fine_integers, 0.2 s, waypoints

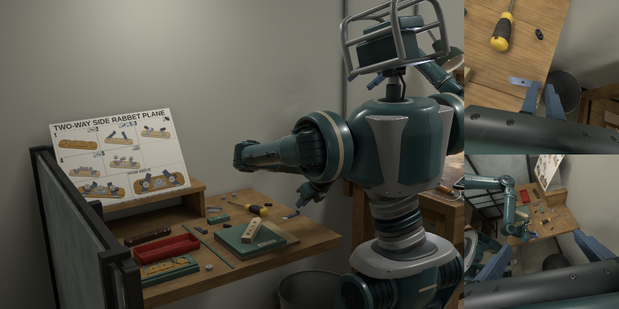R 466 -248 456, 14 81 -58, 99 -7 14, 110. L 454 14 47, 65 13 -75, 20 -98 1, 15. Base. Camera -957 913 714, 88 -40 -27, -42 -90 -5
46581,-24833,45562,-16899,-17044,-10172,11000,45357,1393,4660,-28670,-2911,-10772,1458,0,0,0

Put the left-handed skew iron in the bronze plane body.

46566,-24847,45555,-16900,-17043,-10170,11000,47012,1804,2663,-28703,-2864,-10744,1458,-17,-2,0
